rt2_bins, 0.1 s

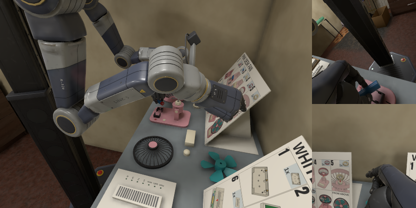R 447 -267 238, 38 55 -74, 82 -57 0, 72, tips 15 -12 123, 15 106 124, 6 44 75, -10 40 66, -21 39 60. L 340 59 81, -2 5 -100, 94 34 0, 6, tips 16 -32 124, 16 -60 126, 7 -45 62, -10 -43 56, -22 -42 51. Base. Camera 191 -602 490, 17 83 -54, 98 -22 -3

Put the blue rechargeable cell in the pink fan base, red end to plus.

0 128 128 128 128 128 128 65 128 128 128 128 128 128 128 128 128 128 128 128 128 128 128 127 127 127 129 128 113 255 128 128 128 128 128 128 128 128 128 128 128 128 128 128 128 128 128 128
